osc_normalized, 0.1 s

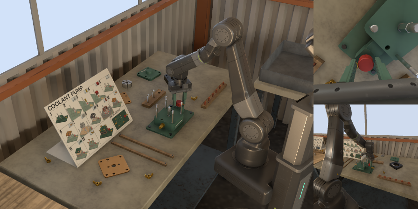R 513 34 72, 0 0 -100, 38 93 0, 42. Base. Camera -678 1226 1169, 63 -55 -55, -65 -76 1

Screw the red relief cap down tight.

[0.000, 0.000, 0.000, 0.000, 0.000, 0.000, 0.97, 0.000, 0.000, 0.000]
